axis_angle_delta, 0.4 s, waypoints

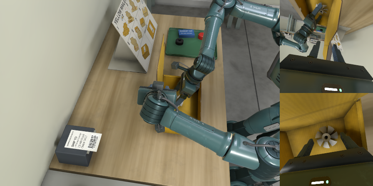R 495 34 38, 41 0 -91, 0 -100 0, 89. L 556 208 247, 2 -87 -49, 100 2 1, 40. Base. Camera 504 871 909, 12 -69 -72, -99 -17 0

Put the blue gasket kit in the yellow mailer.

right position: -0.2 -1.1 7.0; rotation: -0.11 0.61 0.78 1.2; gripper: 10.8
